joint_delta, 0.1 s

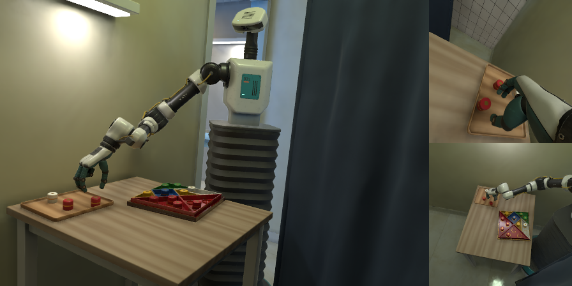R joints -2 46 85 16 -62 57, 406 -585 871, -1 0 -100, 63 -78 -1, 46, tips 15 16 124, 24 78 125, 6 77 125, -10 40 66, -22 39 59. Torso joints 426. Base. Camera 1508 -287 1206, -99 10 -14, 9 99 9

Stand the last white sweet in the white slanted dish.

R545531388566575414499t500500500i500501500m500501500r500500500l500500500
